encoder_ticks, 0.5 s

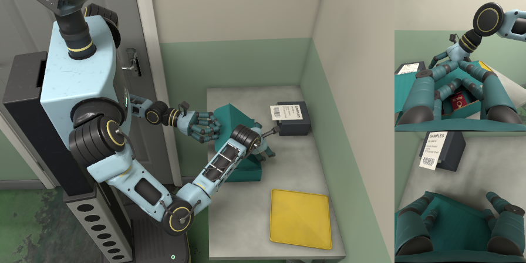R joints 24 22 -41 94 35 -59 124, 538 -39 102, 45 44 -78, 20 -90 -40, 92, tips 18 -54 131, 19 54 131, -19 54 131, -19 -54 131. L joints -33 8 -32 119 7 1 72, 381 -19 185, 85 -53 -5, -53 -85 0, 0, tips 18 4 130, 19 -12 129, -19 -4 128, -19 11 129. Torso joints 845. Base. Camera 235 -720 1051, 7 63 -77, 98 -17 -5
2323,2299,1577,3120,2452,1375,3454,92,18,-54,131,19,54,131,-19,54,131,-19,-54,131,1668,2144,1684,3405,2131,2057,2868,0,18,4,130,19,-12,129,-19,-4,128,-19,11,129,845,0,0,2048

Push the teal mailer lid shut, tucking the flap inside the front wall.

2302,2306,1562,3146,2388,1404,3459,92,18,-54,131,19,54,131,-19,54,131,-19,-53,131,1747,2163,1665,3234,2153,2221,2894,0,18,7,131,19,-14,131,-19,-10,131,-19,14,131,845,0,0,2048
